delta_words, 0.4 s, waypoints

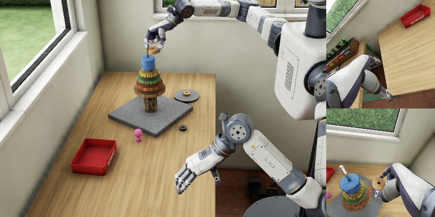R -64 676 1648, -21 88 -42, -89 0 45, 21, tips 15 22 124, 15 72 125, 7 45 63, -10 43 56, -22 42 51. L 80 797 896, 0 100 0, 100 0 10, 96, tips 15 12 123, 21 -106 124, 4 -106 125, -13 -107 122, -28 -104 102. Base. Camera 958, -2 51 86, 100 3 0

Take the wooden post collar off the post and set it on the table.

R right 20 down 121 away 88 cw 18 close 15t502524493i503476493m500500500r500500500l500500500 L right 0 tipaway 0 B500500500
